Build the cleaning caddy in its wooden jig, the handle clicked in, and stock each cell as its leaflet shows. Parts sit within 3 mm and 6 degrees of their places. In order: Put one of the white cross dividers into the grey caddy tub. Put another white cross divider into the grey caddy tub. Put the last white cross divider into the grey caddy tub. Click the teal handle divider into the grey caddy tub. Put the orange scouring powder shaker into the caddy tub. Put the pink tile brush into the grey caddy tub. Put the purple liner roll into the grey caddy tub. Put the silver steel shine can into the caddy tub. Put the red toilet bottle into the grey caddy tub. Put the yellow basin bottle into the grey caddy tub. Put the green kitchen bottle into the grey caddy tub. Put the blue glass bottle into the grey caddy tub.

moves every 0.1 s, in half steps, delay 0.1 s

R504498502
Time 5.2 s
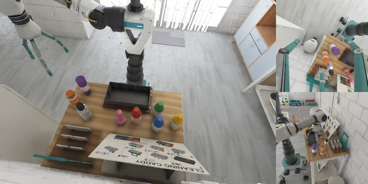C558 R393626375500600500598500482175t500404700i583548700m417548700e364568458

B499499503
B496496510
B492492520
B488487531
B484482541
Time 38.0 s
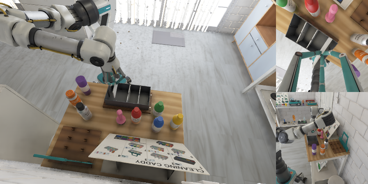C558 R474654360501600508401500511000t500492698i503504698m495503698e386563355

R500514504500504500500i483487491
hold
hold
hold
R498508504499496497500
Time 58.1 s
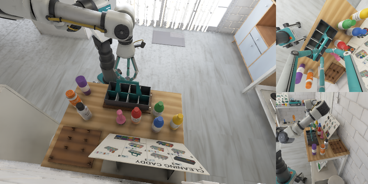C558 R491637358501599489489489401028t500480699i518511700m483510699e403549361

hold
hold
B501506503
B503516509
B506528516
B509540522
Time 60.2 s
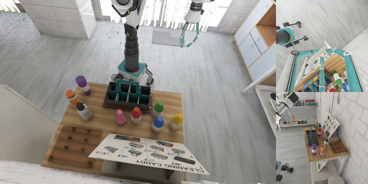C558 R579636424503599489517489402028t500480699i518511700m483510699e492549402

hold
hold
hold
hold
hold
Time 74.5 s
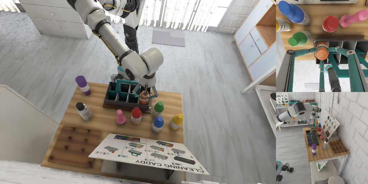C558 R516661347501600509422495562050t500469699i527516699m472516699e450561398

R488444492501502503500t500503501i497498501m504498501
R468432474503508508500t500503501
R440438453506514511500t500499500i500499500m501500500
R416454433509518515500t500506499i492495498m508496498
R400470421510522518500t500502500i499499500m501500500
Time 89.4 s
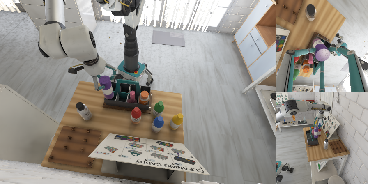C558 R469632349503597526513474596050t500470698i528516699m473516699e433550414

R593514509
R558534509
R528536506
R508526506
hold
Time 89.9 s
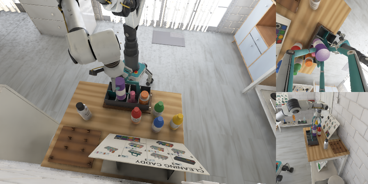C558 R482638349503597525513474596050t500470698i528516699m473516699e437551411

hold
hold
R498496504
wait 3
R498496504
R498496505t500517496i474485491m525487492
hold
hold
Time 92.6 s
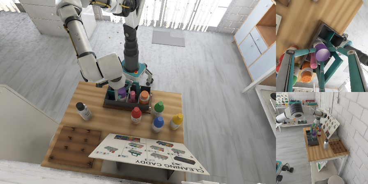C558 R482660352503597525513474596050t500470698i528516699m473516699e435559407

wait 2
R498498504
R498500504
R498502504
R498502504t500512498i480489494m520490495
R498502504t500504500i493496499m507497499
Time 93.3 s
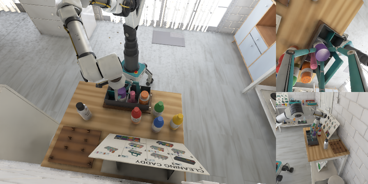C558 R482661352503597525513475596050t500469698i528516699m473516699e434559407

Rt500499500i501500500m499500500
Ri501501500m499501500
Rt500499500i501501500m499501500
Rt500498500i501501500m499501500
Rt500497500i502501500m498501500
R500498504
Rm498501500
R500488504t500499500i501501500
R498470504t500498501
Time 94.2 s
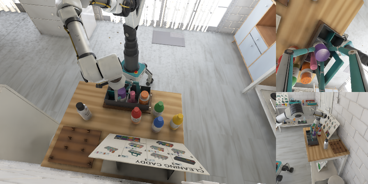C558 R482661352503597525513475596059t500465699i531518699m469519699e434559407

R489450499497496501500m499500501
R471436491494490499500
R446434479489480499500t500505500i497498500m504497500
R417444469487474499500
R396456459486470498500t500505500i497498501m504497500
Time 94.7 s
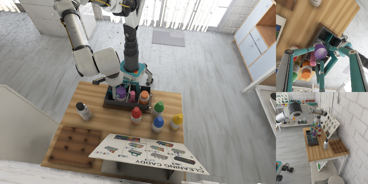C558 R477652349502598522507478597057t500466699i530518699m470517699e432555411

R386468456486468498500t500501500i500499500m501499500
R381474452483468499500t500506499i493495499m508496499
R380478454483468499500t500501500i498499500m501500500
R378480453483468499500t500505499i493497499m506496499
R378484453483468499500t500498501i501501501m497501501
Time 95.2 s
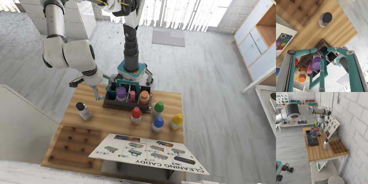C558 R454646339501599512485488598045t500471699i525514699m476514699e424557416

R382488455483468499500
R388494456485470500500
R408506465487474500500t500499500m499501500
R438520476491482500500
R467524489
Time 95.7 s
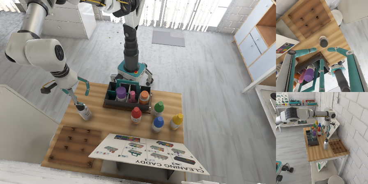C558 R432645329501600502466499594048t500469700i526515700m474515700e418562418

R486516498497496501500
R495506502
hold
hold
hold
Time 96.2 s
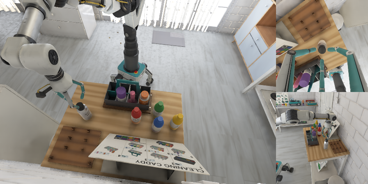C558 R429648328500600500463500593048t500469700i526515700m474515700e417563418

R500516504
R500534504
R500548504
R501550503t500503500i497498500m503498500
R501540503t500509500i492495500m508496500
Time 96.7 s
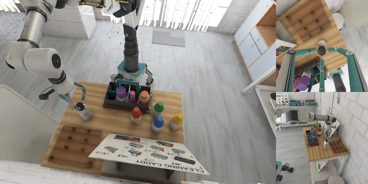C558 R429655328500600500463500593046t500470700i525515700m474515700e416565417

R501528503t500504500i498499500m502499500
R501514503t500507498i491495497m508495497
Rt500514496i482490494m518490494
R500500504t500521493i474485490m526485490
Ri474485490m526485491
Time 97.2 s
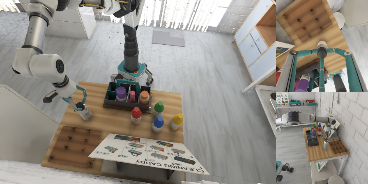C558 R429659328500600500463500593030t500479698i519510699m481511699e416567416

hold
Ri474486490
R500486504m525486490
R500468504
R509438509
R522408519
R543392535
R564394551
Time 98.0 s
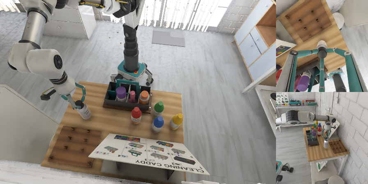C558 R431650329500600500463500593030t500480698i519511699m481511699e417561419

R583408564
R595424572502500501500
R601438577
R605448579
R603462578503500499500
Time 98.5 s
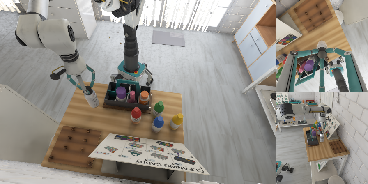C558 R448634342499600500463500593030t500480698i519511699m481511699e419549428

R598478574e503490508
R578500560i473486490m526486490e493512497
R552522539e487526485
R523528522
R509520509
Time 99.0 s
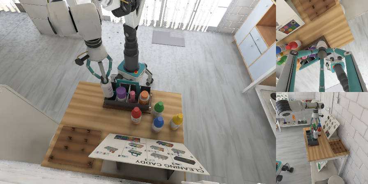C558 R464633353499600501463499593030t500480698i518511699m481511699e419548430

R502508505
hold
hold
R498496504
hold
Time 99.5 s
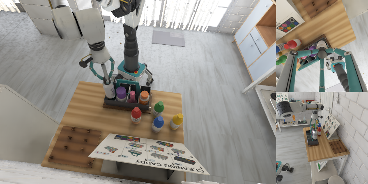C558 R465635354500600501463499593030t500480698i518511699m481511699e418549430

Rt500517495m527487489
hold
R500506504501500503500
R501518507
R501536507
R501550507
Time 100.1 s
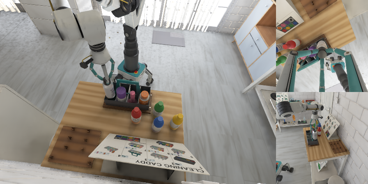C558 R465639354498600502463498593030t500480698i519511699m481511699e419549429

R499566506
R500578504
R500576504i472487489
R500568504
R500546504
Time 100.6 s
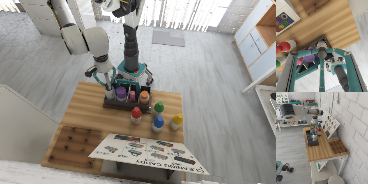C558 R465653354498600502463497593030t500480698i519511699m481511699e418554425

R498526504
hold
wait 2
R500496504
hold
hold
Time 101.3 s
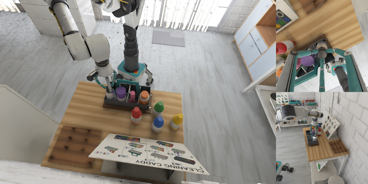C558 R465657355498600502463498593030t500480698i519511699m481511699e418555424

R501498503
R501502503
R501504503
R499504502t500512497i479490493m521490493
Rt500504499i493497498m507496498
R498500504t500499500i501500500m499500500
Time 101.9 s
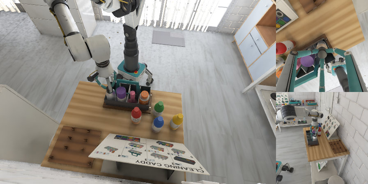C558 R465658354498600502463498593031t500479698i519511699m481511699e418555424

Rt500499500i501501500m499501500
Rt500498500i501501500m499501500
R501500503t500498500i501501500m498501500
Rt500497500i502501500m498501500
Rt500499500
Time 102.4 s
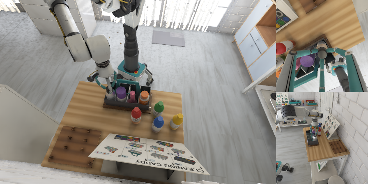C558 R465658355498600502463498593038t500475698i522513699m478513699e418555424

Rt500499500
R498496504t500499500i501501500m499501500
R498492504t500498501i501501500
R498474504t500498501m499500500
R502452501
R515426491
R532412477
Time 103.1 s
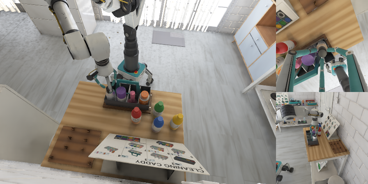C558 R466653354499600502463498593042t500473699i524514699m476514699e418554425

R560422455
R585442435498500499500
R602466421
R607482415
R610492414
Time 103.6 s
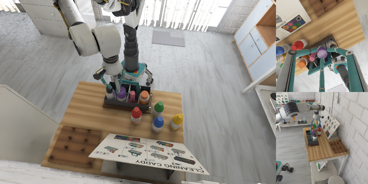C558 R484641339498600502463498593042t500473699i524514699m476514699e431554413

R609500416497500497500
R605510419
R595522427
R568534448
R540542470
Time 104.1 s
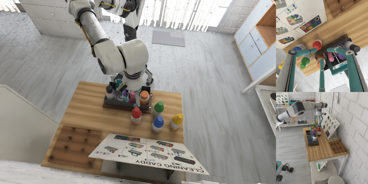C558 R502645325499600502463498593042t500473699i524514699m476514699e451560398

R516532490
R504518500
hold
hold
hold
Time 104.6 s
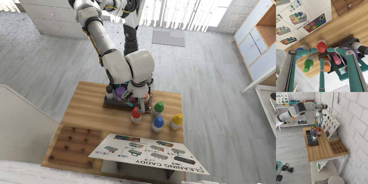C558 R504649323500600501463499593042t500473699i524514699m476514699e452563397

R498496504
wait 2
R498514504
R497532503498500499500
R497548503
R497550501t500503500i498498500m502499500
R498540504t500508500i493496500m507496500
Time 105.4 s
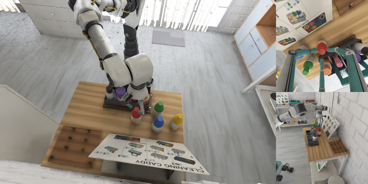C558 R504656323500600500463500593041t500473699i523514699m477513699e452565396

R498528504t500512500i490494500m510494500
R498514504t500501500i499499500m501500500
Rt500505498i493496498m507496498
Rt500513495i484491493m516491493
R500498504t500518494i478487491m522487491
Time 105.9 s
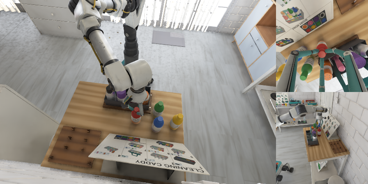C558 R504660323500600500463500593024t500482699i516509699m484509699e451567395

hold
Rt500517495m522488492
R500484504i479487491
R500464504t500518494i478487491m523487491
R500432504i477486491
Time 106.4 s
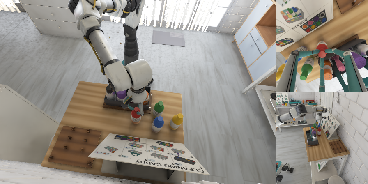C558 R504659323500600500463500593023t500483698i516509698m485510699e451566395

R503398508t500519494i476486490m524485490
R508374512i475486490
R515360516
R524358524
R535362534502500501500
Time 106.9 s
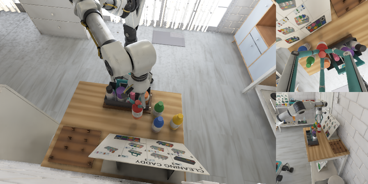C558 R506636324500600500463501593023t500483698i516509699m485510699e453557399

R545372547
R556384561
R559406582
R558430604502500501500
R546456620
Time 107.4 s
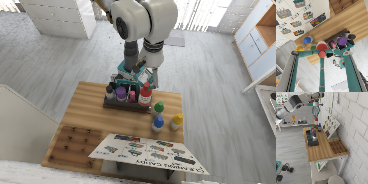C558 R517615336500600500463500593023t500483698i516509699m485510699e458546406

R528476631
R509506629
R492540619
R485574596e442510515
R487602567
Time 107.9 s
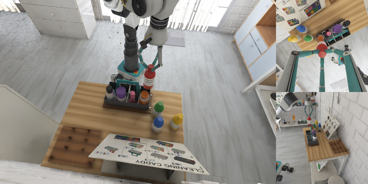C558 R519618360499600500463500593023t500483698i516509699m485510699e447541414

R491604540
R494592522
R495562511502500501500t500518494i474487489m523484489
R497534507
hold
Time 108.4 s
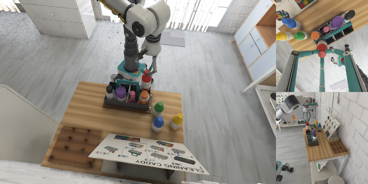C558 R518636365499600501463498593023t500483698i515509699m484509699e444545412

hold
hold
hold
R502504501
R501516498
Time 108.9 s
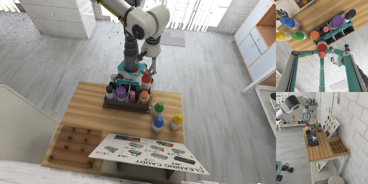C558 R518636365499600501463498593023t500483698i515510699m484509699e444546412

R501534498
R500550500498500499500
R499566502
R501578503
R499576502i475486489m524485489
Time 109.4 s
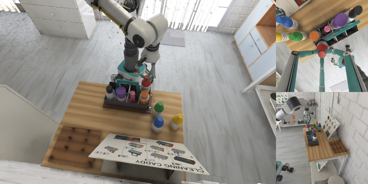C558 R518647364499600501463499593023t500483698i515510699m484509699e444549408

R498568504
R498546504
R498526504
hold
hold
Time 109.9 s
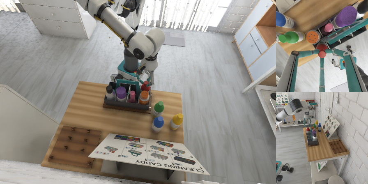C558 R518657364499600501463499593023t500483698i515509699m484509699e445553405

hold
hold
R501498503
R501502503
R501504503
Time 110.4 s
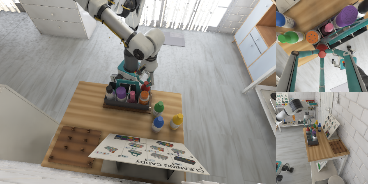C558 R518658364499600501463499593023t500483698i515509699m484509699e445553405

R499504502t500513496i481489493m519489493
R498502504t500504499i494496498m506496498
Rt500499500i500501500m499500500
Rt500499500i501501500m499500500
Rt500499500i501501500m499501500
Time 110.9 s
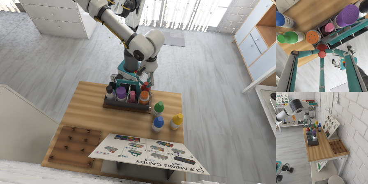C558 R518659364499600501463499593027t500481699i517510699m483510699e445553405

Rt500498500i502501500m498501500
Rt500497500i502501500m497502500
Rm498501500
Rt500498500i502501500
R501486503t500498500i502501500m499500500
R501466503500498500500
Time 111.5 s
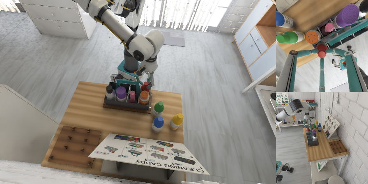C558 R518659364499600501463499593034t500477699i520512699m480512699e445553405

R510444492497494501500t500496500i503501500m497502500
R529434471493488501500i503501500
R551436446489480504500t500498500
R573450423487474505500
R585460409486470507500t500500501
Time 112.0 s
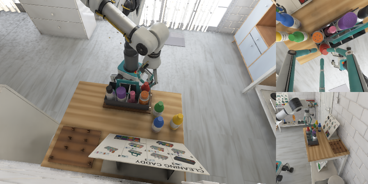C558 R523649358498600497456502590041t500473699i523513699m477514699e452550404

R593470402485468504500
R594476400483468503500
R595482398483468503500
R595486398482468505500
R596490396482468505500
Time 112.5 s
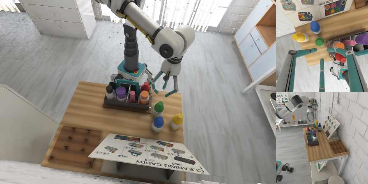C558 R541644337496599487438507578041t500473700i523514699m477514699e475552398

R592498399480470504500
R588508404481470502500
R571520422484474501500
R547534449488480501500
R523536473
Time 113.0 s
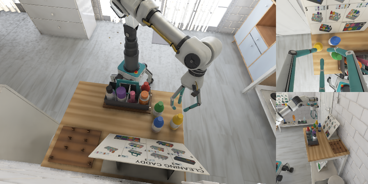C558 R559645317496597476423512563041t500473700i523513699m477514699e496561395

hold
R503508499
hold
hold
hold
